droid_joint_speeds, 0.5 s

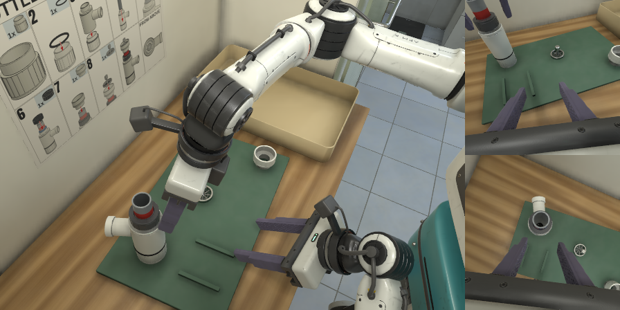R joints 94 18 -85 87 79 -92 -110, 545 -52 173, 27 -2 -96, -4 -100 0, 63. L joints 33 9 -75 124 -7 -94 -124, 402 -79 67, 71 -30 -64, -39 -92 0, 70. Torso joints 388. Base. Camera 423 278 711, 7 -65 -75, -98 -18 7

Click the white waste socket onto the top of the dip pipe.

[-0.12, 0.64, -0.03, 0.81, -0.15, -0.01, 0.39, 0.44, 0.00, 0.00, 0.00, 0.00, 0.00, 0.00, 0.00, 0.45, 0.000, 0.000, 0.000, 0.000]
